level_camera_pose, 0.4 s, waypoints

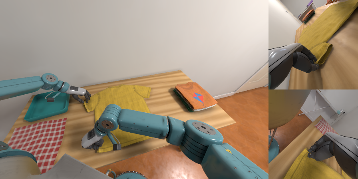R -170 500 123, 3 100 1, -97 3 -25, 0, tips 16 38 125, 22 51 126, 4 44 123. L -331 512 390, 3 100 1, -95 3 -32, 7, tips 16 -35 125, 21 -56 126, 4 -57 125. Base. Head 20 46. Camera 527, 0 72 70, 100 0 0
R457625281503600501403503475000t500500500i500500500m500500500 L417628348503600501405503468007t500500500i500500500m500500500 B500500500 E500500

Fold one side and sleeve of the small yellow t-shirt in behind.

Rt505538479i496473485m501490494 L418629348502600501405502468000t499490500i500509499m500508500
